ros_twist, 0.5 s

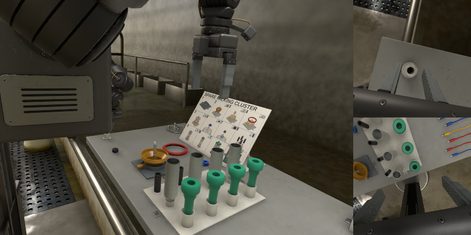R 372 -103 380, 0 0 -100, 0 -100 0, 110. L 247 578 59, -6 47 -88, 99 14 0, 40. Base. Camera 63 -543 460, 44 85 -29, 89 -44 7

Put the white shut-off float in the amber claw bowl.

right_twist: {linear: {x: 0.000, y: 0.000, z: 0.000}, angular: {x: 0.00, y: 0.00, z: 0.00}}
right_gripper: {position: 0.110}
left_twist: {linear: {x: 0.000, y: 0.001, z: -0.052}, angular: {x: 0.00, y: 0.00, z: 0.00}}
left_gripper: {position: 0.040}
cmd_vel: {linear: {x: 0.000, y: 0.000}, angular: {z: 0.000}}
